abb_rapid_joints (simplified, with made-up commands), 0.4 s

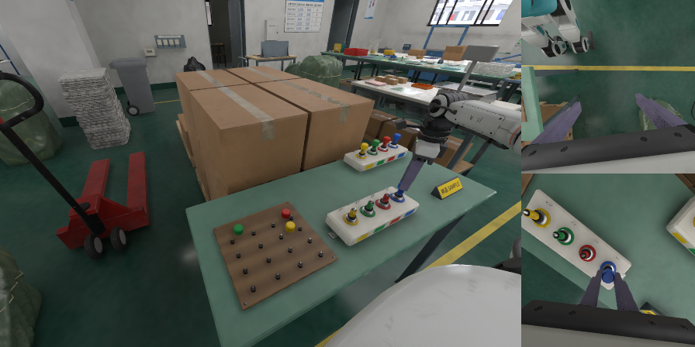R joints 28 93 -34 55 -84 86 -58, 293 -745 102, 0 0 -100, 36 -93 0, 28. L joints 141 60 -124 101 -65 97 -144, 417 342 281, 0 0 -100, 0 100 0, 128. Torso joints 351. Base. Camera 141 -50 527, 66 -46 -59, -58 -82 0
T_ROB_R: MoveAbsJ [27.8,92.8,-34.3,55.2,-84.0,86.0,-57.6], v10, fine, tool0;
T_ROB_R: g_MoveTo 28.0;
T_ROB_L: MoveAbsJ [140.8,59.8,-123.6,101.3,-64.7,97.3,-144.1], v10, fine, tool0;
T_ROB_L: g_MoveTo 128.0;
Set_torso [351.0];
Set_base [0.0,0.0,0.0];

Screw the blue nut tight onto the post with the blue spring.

T_ROB_R: MoveAbsJ [27.0,92.6,-33.1,55.1,-84.6,86.2,-6.7], v20, fine, tool0;
T_ROB_R: g_MoveTo 20.2;
T_ROB_L: MoveAbsJ [140.8,59.7,-123.6,101.3,-64.7,97.3,-144.1], v10, fine, tool0;
